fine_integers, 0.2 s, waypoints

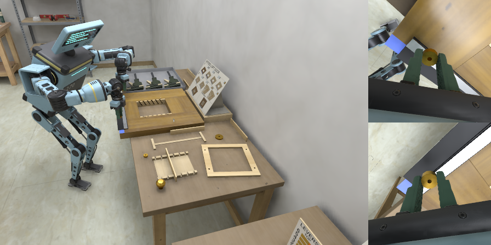R 575 -223 916, 0 0 -100, 0 100 0, 23. L 421 150 917, 0 -1 -100, 87 -49 1, 23. Base. Camera 1255 -1383 1712, -18 82 -54, 97 24 4
57498,-22258,91555,-32,31401,44,2314,42051,14963,91684,27044,15797,-18,2311,0,0,0

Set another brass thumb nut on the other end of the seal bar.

57654,-22428,91424,-29,31426,88,76,42207,14798,91652,27076,15815,-32,77,68,-78,-7
